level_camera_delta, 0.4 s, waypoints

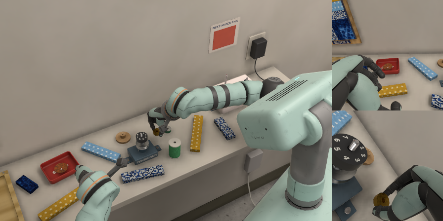R -28 935 913, 0 100 0, -69 0 72, 11, tips 13 22 105, 13 54 105, 6 37 54. L -172 841 650, 28 82 50, 87 0 -49, 31, tips 13 -10 91, 13 -69 91, 5 -36 62. Camera 974, 0 68 73, 100 0 0

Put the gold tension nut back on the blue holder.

R496476494500485500489t501512497i502488497m500501499 L500500500500500500501t500500500i500499500m500500500
